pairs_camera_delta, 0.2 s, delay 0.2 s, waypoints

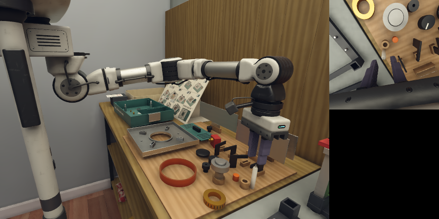R 246 124 476, -1 96 29, -18 -28 94, 28. Base. Camera 1217, 1 -96 -29

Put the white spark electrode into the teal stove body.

position x=+3 y=+28 z=+7 rotation rx=-0.1 ry=+0.1 rz=-0.4 | base forward=+0 left=+0 turn_left=+0.0
